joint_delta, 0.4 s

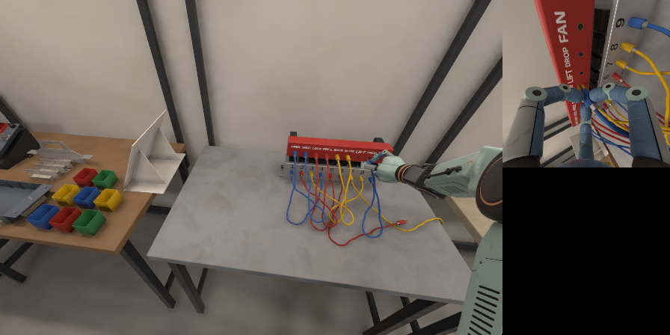R joints 22 40 89 -76 -38 -90, 720 -141 1056, 84 29 -46, -55 46 -70, 12, tips 0 -13 130, 13 7 131, -13 7 131. Torso joints 305. Base. Camera 54 222 1565, 75 11 -66, 14 -99 0

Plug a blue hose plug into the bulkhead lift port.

R481549465532497470488t500501500i486497491m515497489 B500500500
